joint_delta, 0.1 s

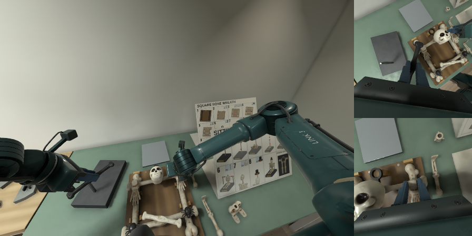R joints 88 32 -117 120 -132 70 102, 421 -105 69, 41 -1 -91, -2 -100 0, 24. L joints 81 71 -81 134 -100 67 20, 390 188 210, 32 -33 -89, -71 -71 0, 15. Torso joints 493. Base. Camera 115 -22 571, 81 -21 -55, -25 -97 0

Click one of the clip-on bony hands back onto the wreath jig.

R491498497490493494499476 L500499500498501500499485 B500500500
